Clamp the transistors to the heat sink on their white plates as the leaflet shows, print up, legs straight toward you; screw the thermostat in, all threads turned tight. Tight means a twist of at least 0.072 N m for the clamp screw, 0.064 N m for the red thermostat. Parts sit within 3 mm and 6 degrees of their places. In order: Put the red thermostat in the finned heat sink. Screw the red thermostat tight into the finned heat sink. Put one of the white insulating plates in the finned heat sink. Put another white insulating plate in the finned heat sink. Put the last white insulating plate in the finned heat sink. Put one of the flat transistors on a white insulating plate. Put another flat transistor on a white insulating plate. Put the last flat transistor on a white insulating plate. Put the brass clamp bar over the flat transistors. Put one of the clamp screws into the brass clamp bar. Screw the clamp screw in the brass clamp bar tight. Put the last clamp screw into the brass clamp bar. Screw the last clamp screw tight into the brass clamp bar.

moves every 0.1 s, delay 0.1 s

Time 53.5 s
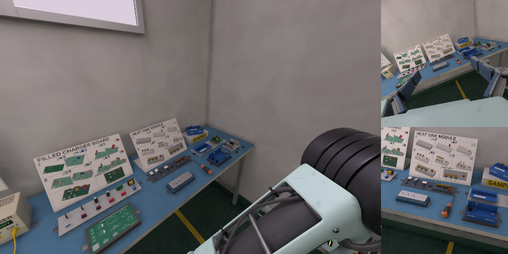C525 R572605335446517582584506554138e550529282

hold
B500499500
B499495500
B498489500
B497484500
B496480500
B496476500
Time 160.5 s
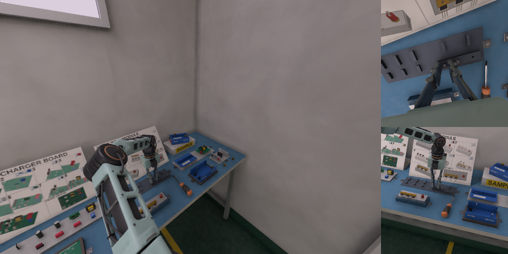C525 R441669418501600499574500568020e436569335

hold
hold
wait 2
R500499500500500500497
R500497500
R500496500
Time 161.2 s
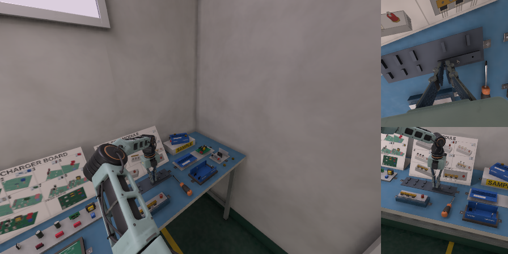C525 R441668418501600500574500568008e436569335

R500495500
R500494500
R500493500500499500500
R500492500500496500500
R500491499500492500500
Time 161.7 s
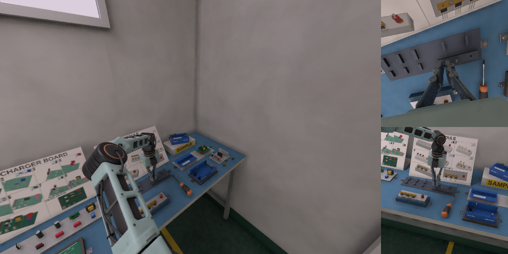C525 R441665418501600500572500570008e436567335

R500490498500485500500
R500490496500478500500
R500490494500474500500
R500490491500471500500e500486492
R500490489500469500500
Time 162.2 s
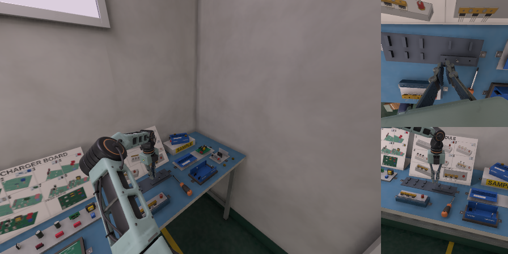C525 R441660415501600500537500593008e437560332

R501491488500467499500
R501492487500465500500
R500494486500463500500
R501494485500461500500
R500494484500459500500
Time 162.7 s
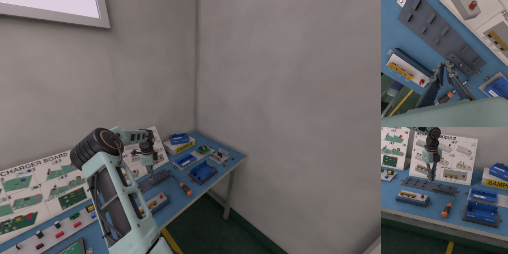C525 R441655407500600500463500593008e440550327

R500495484500457499500
R500496485500456499500
R501497485500456500500
R501497484500455500500e511483492
R500497484500454500500e511485492
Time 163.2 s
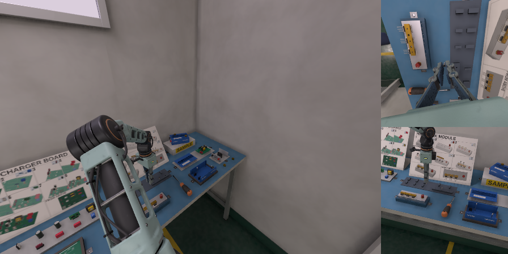C525 R441654399500600501409500542008e446540322

R500498484500453500500
R501498484500452500500
R501498484500452499500
R500499483500452499500
R500499484500452500500
